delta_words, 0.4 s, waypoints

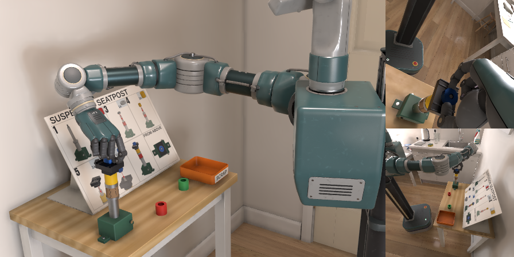R -224 506 1102, -2 100 0, 76 1 -66, 12, tips 18 28 107, 21 65 108, 6 45 63, -10 43 56, -22 42 51. Base. Camera 1469, -1 36 93, 100 3 0

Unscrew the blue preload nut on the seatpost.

R left 1 ccw 26 tipright 1 open 1t500499500i500501500m500500500r500500500l501499501 B500500500
